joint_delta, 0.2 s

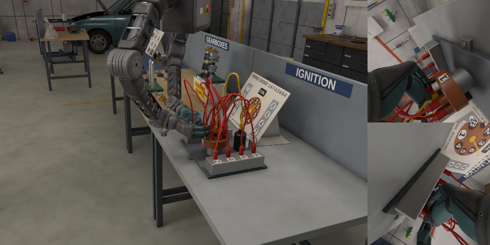R joints 20 9 -119 70 -37 40 -48, -88 134 885, -24 96 -14, -96 -26 -8, 12, tips 13 32 125, 22 60 127, 4 59 126, -12 53 122. L joints 8 52 -103 94 -91 77 -47, -184 241 926, -79 -61 -13, 60 -80 8, 7, tips 8 -34 123, 19 -56 126, 5 -55 126, -14 -51 122. Torso joints 605. Base. Camera -459 1467 1500, 27 -88 -39, -95 -30 2

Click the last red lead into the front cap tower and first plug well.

R497501501500499493498488t507539481i497476490m500488494r500498499 L506510502507514519527516t508508501i502490499m499489499r501487500 B500500500
